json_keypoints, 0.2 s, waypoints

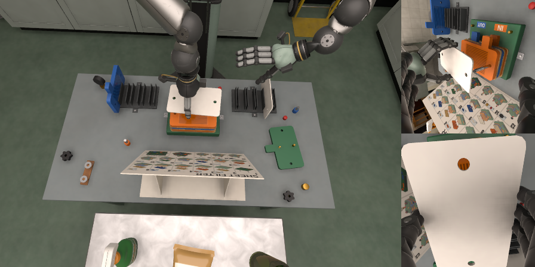R 574 -6 201, -5 3 -100, -100 5 5, 108, tips 0 -64 146, 23 62 147, 0 62 147, -23 61 147. L 503 199 293, 1 -78 -63, 0 63 -78, 126, tips 0 75 145, 23 -74 147, 0 -74 147, -23 -74 147. Base. Camera 987 32 906, -37 1 -93, -4 100 3
{"right": {"points": [579.4, -10.1, 320.9, 637.6, -9.2, 197.9, 509.6, -3.1, 204.3], "thumb": [0.0, -64.2, 146.1], "index": [23.0, 62.1, 147.1], "middle": [0.0, 61.8, 147.3], "ring": [-23.0, 61.4, 147.3]}, "left": {"points": [502.1, 292.7, 368.2, 503.4, 245.1, 236.1, 503.4, 153.5, 349.9], "thumb": [0.0, 75.5, 145.4], "index": [23.0, -74.1, 146.5], "middle": [0.0, -73.9, 146.6], "ring": [-23.0, -73.7, 146.6]}, "base": [0.0, 0.0, 0.000]}

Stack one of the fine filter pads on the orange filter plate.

{"right": {"points": [581.8, -9.6, 303.6, 636.9, -8.3, 182.9, 523.5, -10.5, 184.4], "thumb": [0.0, -44.6, 148.4], "index": [23.0, 51.5, 148.6], "middle": [0.0, 52.1, 148.7], "ring": [-23.0, 51.9, 148.6]}, "left": {"points": [501.6, 291.1, 369.0, 503.2, 244.0, 236.8, 503.0, 152.1, 349.6], "thumb": [0.0, 76.0, 145.4], "index": [23.0, -74.5, 146.7], "middle": [0.0, -73.7, 146.7], "ring": [-23.0, -73.5, 146.8]}, "base": [-0.6, 0.1, 0.000]}
